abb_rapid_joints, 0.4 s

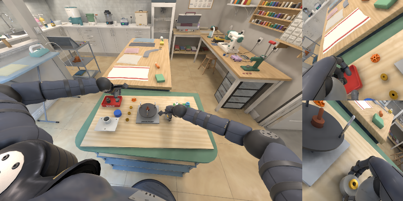R joints 69 9 -99 75 -139 48 -124, 579 77 29, 0 0 -100, 87 50 0, 42, tips 15 17 125, 24 74 126, 6 75 125, -10 43 56, -22 42 50. L joints 93 79 -109 112 47 -58 73, 511 429 156, 0 0 -100, -91 -41 0, 21, tips 17 -22 107, 17 -73 108, 6 -44 74, -10 -40 66, -21 -39 60. Torso joints 799. Base. Head 22 46. Camera 124 31 652, 65 26 -72, 38 -93 0
T_ROB_R: MoveAbsJ [68.9,9.2,-98.8,74.6,-138.8,48.0,-124.1], vmax, fine, tool0;
T_ROB_R: g_MoveTo 42.1;
T_ROB_R: Set_thumb [14.9,17.2,124.5];
T_ROB_R: Set_index [23.8,73.9,125.6];
T_ROB_R: Set_middle [6.1,74.8,125.4];
T_ROB_R: Set_ring [-9.9,43.2,55.8];
T_ROB_R: Set_little [-21.9,42.0,50.4];
T_ROB_L: MoveAbsJ [92.7,79.4,-109.4,112.0,47.3,-58.3,73.0], vmax, fine, tool0;
T_ROB_L: g_MoveTo 21.5;
T_ROB_L: Set_thumb [16.6,-21.8,106.9];
T_ROB_L: Set_index [16.8,-72.8,107.6];
T_ROB_L: Set_middle [6.5,-43.8,74.4];
T_ROB_L: Set_ring [-9.6,-40.5,65.8];
T_ROB_L: Set_little [-21.4,-38.9,59.6];
Set_torso [799.0];
Set_base [0.0,0.0,0.0];
Set_head [22.1,45.8];

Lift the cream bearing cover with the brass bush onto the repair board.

T_ROB_R: MoveAbsJ [71.3,9.9,-97.1,77.1,-136.9,51.4,-124.1], vmax, fine, tool0;
T_ROB_R: g_MoveTo 56.6;
T_ROB_R: Set_thumb [14.8,9.4,124.5];
T_ROB_R: Set_index [23.8,82.9,125.6];
T_ROB_R: Set_middle [6.2,82.8,125.4];
T_ROB_R: Set_ring [-9.9,42.2,57.3];
T_ROB_R: Set_little [-21.4,40.0,52.5];
T_ROB_L: MoveAbsJ [93.2,68.3,-112.0,113.9,45.2,-57.5,76.0], vmax, fine, tool0;
T_ROB_L: g_MoveTo 17.4;
T_ROB_L: Set_thumb [16.9,-23.0,106.8];
T_ROB_L: Set_index [17.4,-66.7,107.1];
T_ROB_L: Set_middle [6.5,-43.8,74.5];
T_ROB_L: Set_ring [-9.7,-40.7,65.1];
T_ROB_L: Set_little [-21.3,-38.9,59.7];
